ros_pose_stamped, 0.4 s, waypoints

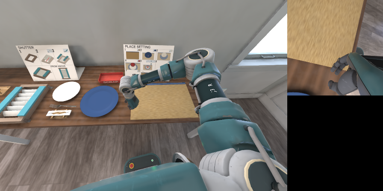R 482 16 89, 30 50 -81, -40 -71 -58, 22, tips 15 28 124, 24 65 126, 6 65 125, -10 40 66, -22 39 60. Base. Camera 125 -17 670, 56 -12 -82, -21 -98 0
pose: {position: {x: 0.4823, y: 0.0157, z: 0.0892}, orientation: {x: -0.920, y: 0.246, z: -0.082, w: 0.294}}
gripper: {position: 0.0219}
thumb: {thumb_x: 0.0151, thumb_y: 0.0281, thumb_z: 0.1243}
index: {index_x: 0.0235, index_y: 0.0652, index_z: 0.1257}
middle: {middle_x: 0.0060, middle_y: 0.0648, middle_z: 0.1255}
ring: {ring_x: -0.0100, ring_y: 0.0401, ring_z: 0.0661}
little: {little_x: -0.0216, little_y: 0.0388, little_z: 0.0595}
base: {forward: 0.0000, left: 0.0000, turn_left: 0.000}

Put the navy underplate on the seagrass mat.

pose: {position: {x: 0.4823, y: 0.0140, z: 0.0896}, orientation: {x: -0.920, y: 0.246, z: -0.082, w: 0.295}}
gripper: {position: 0.0221}
thumb: {thumb_x: 0.0152, thumb_y: 0.0280, thumb_z: 0.1243}
index: {index_x: 0.0235, index_y: 0.0653, index_z: 0.1257}
middle: {middle_x: 0.0060, middle_y: 0.0647, middle_z: 0.1253}
ring: {ring_x: -0.0102, ring_y: 0.0406, ring_z: 0.0655}
little: {little_x: -0.0213, little_y: 0.0388, little_z: 0.0598}
base: {forward: 0.0019, left: 0.0183, turn_left: -0.017}
